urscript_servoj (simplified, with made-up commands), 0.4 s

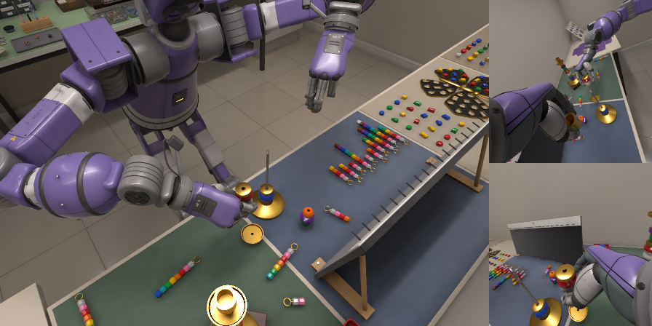R joints 98 67 -67 120 86 -40 55, 501 -100 149, -12 69 -71, 98 18 0, 17, tips 15 23 124, 16 66 125, 7 44 64, -10 41 57. L joints 141 56 -79 110 110 -74 -2, 471 129 286, 0 0 -100, -51 86 0, 22, tips 15 -28 124, 24 -64 125, 6 -64 125, -11 -43 56. Torso joints 342. Base. Camera 797 -315 666, -54 40 -74, 62 78 -3
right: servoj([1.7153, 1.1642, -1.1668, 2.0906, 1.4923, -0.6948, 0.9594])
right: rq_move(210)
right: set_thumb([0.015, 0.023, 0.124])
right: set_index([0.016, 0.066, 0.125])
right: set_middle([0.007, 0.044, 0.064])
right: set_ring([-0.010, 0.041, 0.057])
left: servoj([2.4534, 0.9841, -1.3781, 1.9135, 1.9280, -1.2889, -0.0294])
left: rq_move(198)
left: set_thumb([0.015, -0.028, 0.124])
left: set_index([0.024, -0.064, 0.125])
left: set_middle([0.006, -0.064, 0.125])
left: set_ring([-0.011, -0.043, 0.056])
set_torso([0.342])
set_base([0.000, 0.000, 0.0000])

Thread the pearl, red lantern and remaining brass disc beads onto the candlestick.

right: servoj([1.8866, 1.0472, -1.1024, 2.1864, 1.4220, -0.8931, 1.2552])
right: rq_move(248)
right: set_thumb([0.016, 0.035, 0.122])
right: set_index([0.017, 0.055, 0.122])
right: set_middle([0.007, 0.045, 0.063])
right: set_ring([-0.011, 0.042, 0.056])
left: servoj([2.4523, 0.9851, -1.3784, 1.9147, 1.9274, -1.2876, -0.0296])
left: rq_move(237)
left: set_thumb([0.015, -0.038, 0.122])
left: set_index([0.023, -0.059, 0.124])
left: set_middle([0.007, -0.060, 0.123])
